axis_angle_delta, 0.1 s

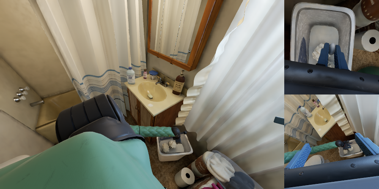R 614 -54 1211, 22 82 -53, 83 -44 -33, 110. L 649 208 475, 33 -25 -91, -60 -80 0, 14. Camera 101 70 1495, 41 63 -66, 84 -54 0

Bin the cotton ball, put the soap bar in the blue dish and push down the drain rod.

right position: 0.0 0.0 0.0; rotation: 0.32 -0.94 0.14 0.1
left position: 0.3 -0.4 -3.1; rotation: -0.40 -0.54 -0.74 0.7; gripper: 1.2
